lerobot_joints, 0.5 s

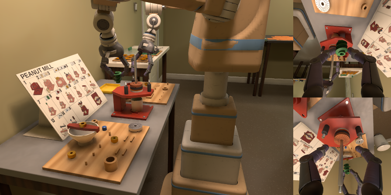R joints 97 12 -100 115 -61 -16 42, 349 -7 205, 22 36 -91, -86 51 0, 72, tips 0 -44 146, 0 44 146. L joints 105 37 -107 107 -53 15 -10, 401 143 236, 3 -43 -90, 99 11 -1, 28, tips 0 21 146, 0 -23 146. Torso joints 522. Base. Camera 65 969 478, 23 -90 -37, -97 -24 -2
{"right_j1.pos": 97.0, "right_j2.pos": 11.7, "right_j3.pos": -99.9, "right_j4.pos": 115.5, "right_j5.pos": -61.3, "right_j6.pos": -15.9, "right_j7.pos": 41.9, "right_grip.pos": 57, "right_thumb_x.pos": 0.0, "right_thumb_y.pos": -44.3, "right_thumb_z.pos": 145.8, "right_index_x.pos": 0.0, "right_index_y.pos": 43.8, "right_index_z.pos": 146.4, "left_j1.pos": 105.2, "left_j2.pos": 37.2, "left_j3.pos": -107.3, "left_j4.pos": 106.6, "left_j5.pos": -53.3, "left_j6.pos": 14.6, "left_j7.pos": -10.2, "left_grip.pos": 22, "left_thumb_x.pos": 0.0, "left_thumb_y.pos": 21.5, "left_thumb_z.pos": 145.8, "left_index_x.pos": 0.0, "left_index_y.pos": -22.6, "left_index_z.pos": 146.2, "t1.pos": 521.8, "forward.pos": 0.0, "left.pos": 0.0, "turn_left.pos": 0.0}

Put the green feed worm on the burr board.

{"right_j1.pos": 96.4, "right_j2.pos": 11.8, "right_j3.pos": -100.2, "right_j4.pos": 115.4, "right_j5.pos": -60.9, "right_j6.pos": -16.5, "right_j7.pos": 41.3, "right_grip.pos": 57, "right_thumb_x.pos": 0.0, "right_thumb_y.pos": -44.6, "right_thumb_z.pos": 145.9, "right_index_x.pos": 0.0, "right_index_y.pos": 44.2, "right_index_z.pos": 146.4, "left_j1.pos": 96.1, "left_j2.pos": 37.1, "left_j3.pos": -114.2, "left_j4.pos": 96.2, "left_j5.pos": -46.7, "left_j6.pos": 14.9, "left_j7.pos": -27.8, "left_grip.pos": 10, "left_thumb_x.pos": 0.0, "left_thumb_y.pos": 8.6, "left_thumb_z.pos": 141.7, "left_index_x.pos": 0.0, "left_index_y.pos": -3.0, "left_index_z.pos": 139.4, "t1.pos": 522.5, "forward.pos": 0.0, "left.pos": 0.0, "turn_left.pos": 0.0}
